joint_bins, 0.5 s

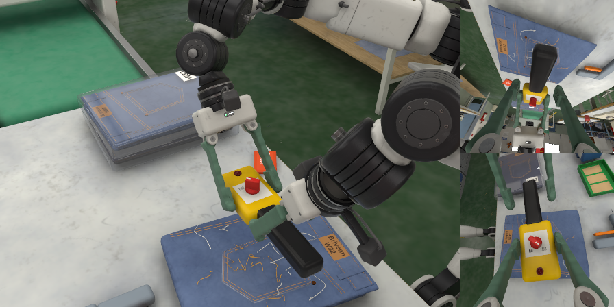R joints 144 35 -97 74 -71 43 52, 680 -179 173, -4 61 -79, 100 0 -6, 75. L joints 144 6 -91 61 -67 34 -111, 681 -77 201, -1 -57 -82, 100 0 -2, 77. Torso joints 300. Camera 1006 359 726, -38 -71 -60, -88 47 0

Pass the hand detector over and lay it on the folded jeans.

128 128 128 128 128 128 128 133 121 123 127 127 134 121 130 158 128
